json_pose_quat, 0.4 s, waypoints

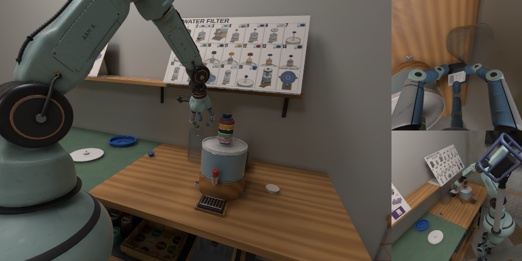R 587 -159 248, 48 5 -87, 79 -46 41, 36, tips 0 -26 147, 22 13 146, -23 13 147. Base. Camera -274 -437 484, 90 32 -29, 35 -94 5
{"arm": {"position": [0.587, -0.159, 0.248], "rotation": [0.111, 0.823, 0.510, 0.225], "gripper": 0.036, "thumb": [0.000, -0.026, 0.147], "index": [0.022, 0.013, 0.146], "middle": [-0.023, 0.013, 0.147]}, "base": [0.000, 0.000, 0.000]}

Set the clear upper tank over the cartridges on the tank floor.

{"arm": {"position": [0.656, -0.138, 0.198], "rotation": [0.137, 0.659, 0.721, 0.168]}}
